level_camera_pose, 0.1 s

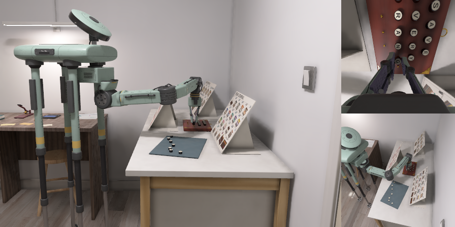R 158 398 1886, -1 100 0, 100 1 -2, 16. Base. Camera 462, 0 19 98, 100 -1 0
R540600721499600500600501498016 B500500500

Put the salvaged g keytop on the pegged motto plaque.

R540601721499600500600501498009
